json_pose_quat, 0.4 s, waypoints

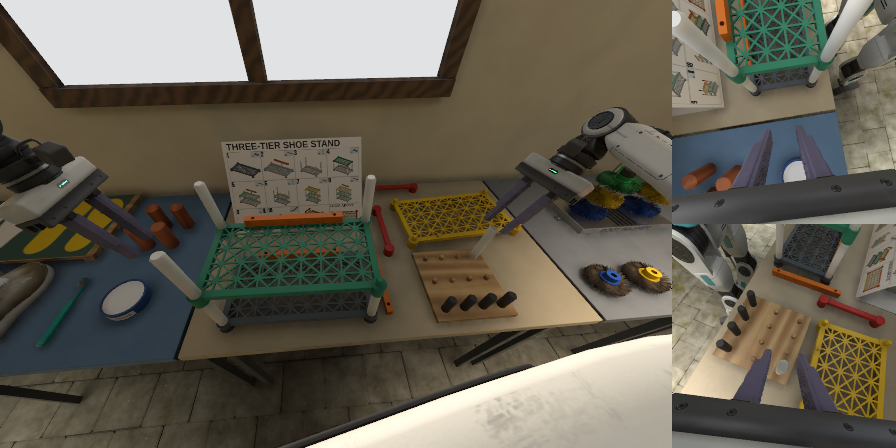R 420 -522 167, -4 50 -86, 100 8 0, 40. L 529 303 219, -5 -26 -96, -98 20 0, 38. Base. Head -15 47. Camera 147 -20 585, 66 -18 -73, -26 -97 0
{"right": {"position": [0.420, -0.522, 0.167], "rotation": [0.191, -0.655, -0.710, -0.176], "gripper": 0.040}, "left": {"position": [0.529, 0.303, 0.219], "rotation": [0.103, 0.628, -0.767, 0.083], "gripper": 0.038}, "base": [0.000, 0.000, 0.000], "head": [-0.260, 0.820]}

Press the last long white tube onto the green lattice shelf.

{"right": {"position": [0.422, -0.521, 0.138]}}
